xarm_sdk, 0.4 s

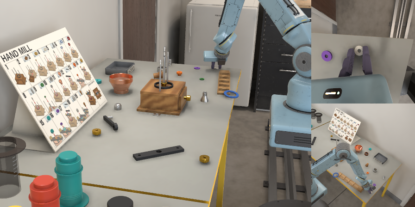R 424 -413 775, 15 -57 -81, -97 -26 1, 21. Base. Camera 232 1560 1312, 23 -91 -35, -97 -25 2
arm.set_servo_cartesian([424.3, -413.3, 775.3, 179.6, -36.2, -74.7])
arm.set_gripper_position(249)
base.move(0.0, 0.0, 0.0)

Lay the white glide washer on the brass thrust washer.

arm.set_servo_cartesian([426.1, -409.2, 788.3, 179.6, -36.1, -74.2])
arm.set_gripper_position(12)
